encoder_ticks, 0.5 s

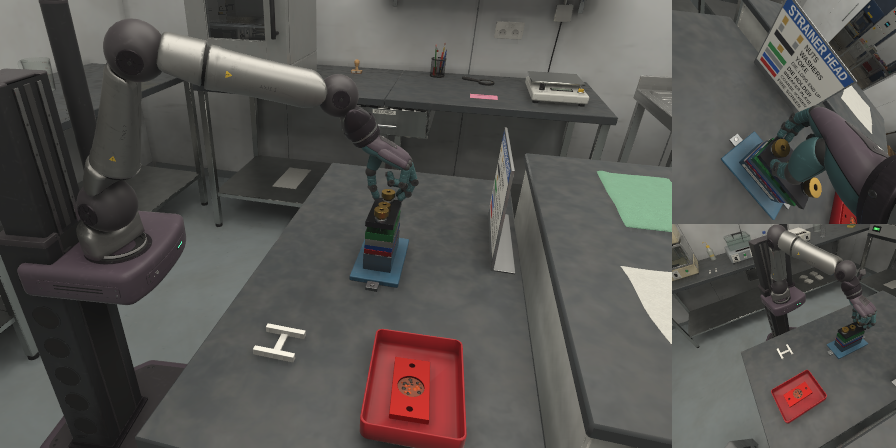R joints 15 26 30 81 -17 40 5, 641 93 143, -1 -1 -100, 98 22 -1, 36, tips 15 22 124, 23 72 125, 7 72 126, -10 40 66, -21 39 59. Torso joints 553. Base. Camera 647 -813 573, -11 87 -49, 99 13 1
2214,2339,2390,2972,1859,2507,2110,36,15,22,124,23,72,125,7,72,126,-10,40,66,-21,39,59,553,0,0,2048

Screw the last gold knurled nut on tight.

2238,2342,2412,2972,1883,2501,2062,36,14,22,124,23,72,125,7,72,126,-10,40,66,-21,39,59,553,0,0,2048
